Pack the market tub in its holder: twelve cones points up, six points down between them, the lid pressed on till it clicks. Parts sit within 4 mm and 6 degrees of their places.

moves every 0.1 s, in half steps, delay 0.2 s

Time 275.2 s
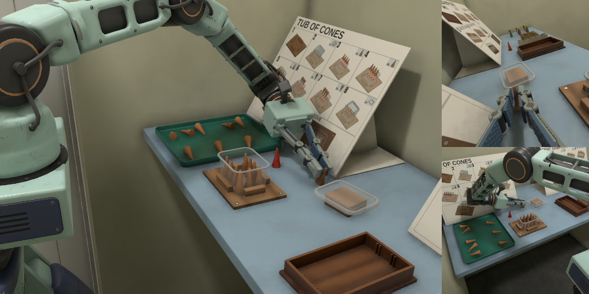C526 R551616463536536414408500462012e479537473

hold
hold
hold
R500498500506500504500
R500496500517500508500
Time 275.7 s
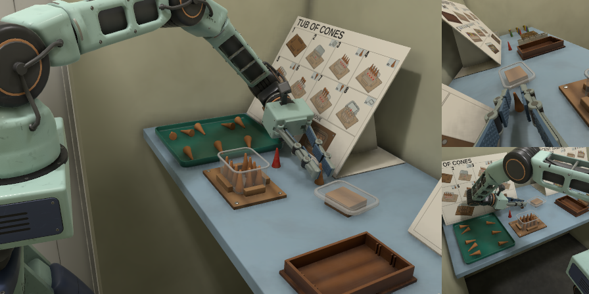C526 R551617463536536414408500462022e479537473

R500492500529502511500
R500490500540502515500
R500490500547500520500
R500488500551500521500
R500490500551500521500
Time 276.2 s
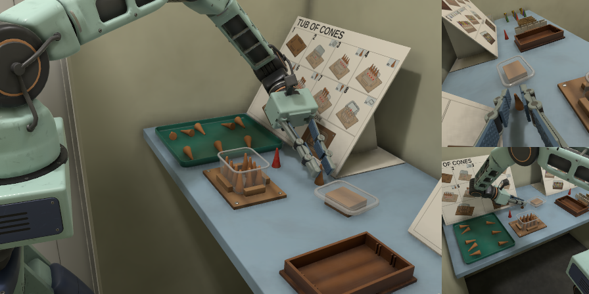C526 R552616463532554422407500462022e481522467

R499492498551500521500
R501492497552502522500
R501492497552502522500
R503494497549500521500
R503494497549500520500
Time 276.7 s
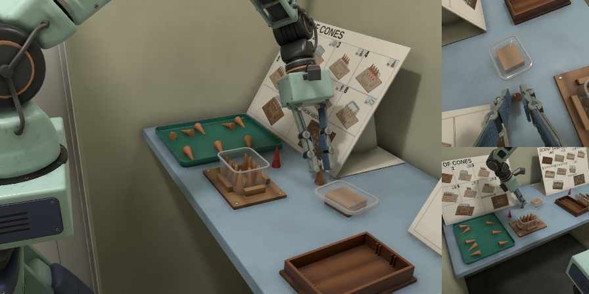C526 R552614463518589457407500462022e487498445

R503496497543500518500
R503498497533500514500
R501500497519500509500
R500500500
hold
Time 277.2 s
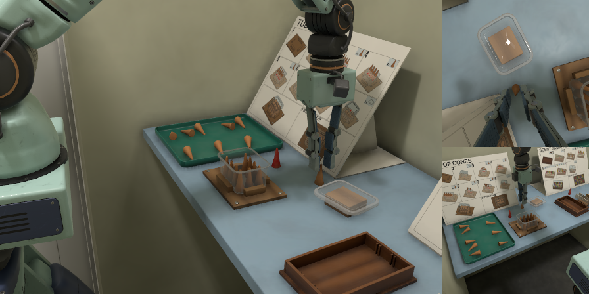C526 R552612462502600496407500462022e494490421

hold
hold
R499500498500500500485
hold
R500500500
